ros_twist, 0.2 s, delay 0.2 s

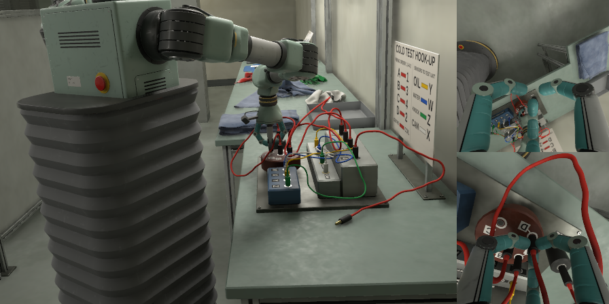R 563 -91 89, 6 3 -100, 84 53 7, 10, tips 0 -13 132, 11 7 132, -11 7 132. L 472 293 411, 26 4 -97, 74 64 22, 22, tips 0 19 133, 16 -9 133, -17 -10 133. Base. Camera -751 -934 561, 75 59 -29, 60 -80 -8

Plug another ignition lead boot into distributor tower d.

right_twist: {linear: {x: 0.000, y: -0.004, z: -0.010}, angular: {x: 0.00, y: 0.00, z: 0.00}}
right_gripper: {position: 0.000}
right_thumb: {thumb_x: 0.000, thumb_y: 0.000, thumb_z: 0.000}
right_index: {index_x: 0.000, index_y: 0.000, index_z: 0.000}
right_middle: {middle_x: 0.000, middle_y: 0.000, middle_z: 0.000}
left_twist: {linear: {x: 0.000, y: 0.000, z: 0.000}, angular: {x: 0.00, y: 0.00, z: 0.00}}
left_gripper: {position: 0.023}
left_thumb: {thumb_x: 0.000, thumb_y: 0.000, thumb_z: 0.000}
left_index: {index_x: 0.000, index_y: 0.000, index_z: 0.000}
left_middle: {middle_x: 0.000, middle_y: 0.000, middle_z: 0.000}
cmd_vel: {linear: {x: 0.000, y: 0.000}, angular: {z: 0.00}}
